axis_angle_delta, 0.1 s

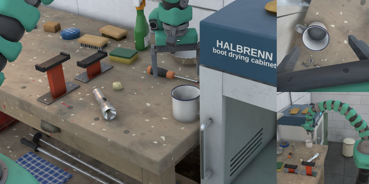R 642 -123 156, -1 1 -100, -66 75 1, 110. Camera -278 -814 769, 64 58 -50, 64 -76 -8

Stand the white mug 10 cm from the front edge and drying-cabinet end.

position: 2.4 -1.0 -2.2; rotation: -0.06 -0.13 0.99 3.0
